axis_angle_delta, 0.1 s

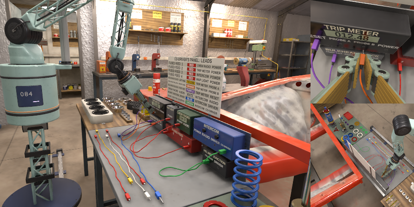R 338 644 148, 1 61 -79, 100 -1 0, 11. Camera 1513 123 483, -88 42 -23, 42 91 1

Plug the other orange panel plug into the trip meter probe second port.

position: 0.0 0.2 0.0; gripper: 0.0
